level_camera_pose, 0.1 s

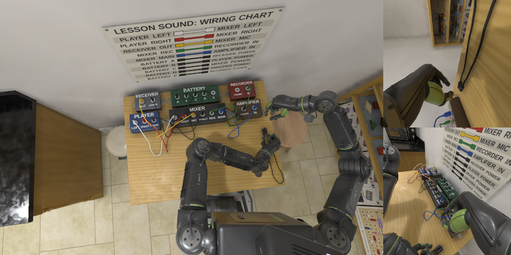R 338 888 245, -29 90 -32, -76 -1 65, 6, tips 15 32 124, 16 62 126, 7 44 75, -9 40 66, -22 39 59. L 391 1087 188, -6 62 78, -99 3 -11, 6, tips 15 -32 124, 16 -62 126, 7 -43 74, -10 -40 66, -21 -39 59. Base. Camera 1965, 0 98 21, 100 0 0
R585722311471590468424499565006t500500500i500500500m500500500r500500500l500500500 L598772297494562578401503489006t500500500i500500500m500500500r500500500l500500500 B500500500

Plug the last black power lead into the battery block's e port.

R584722311472590468424499565006t500499501 L598774297495562578400504491006t500501501i500500499m500500499l500501501
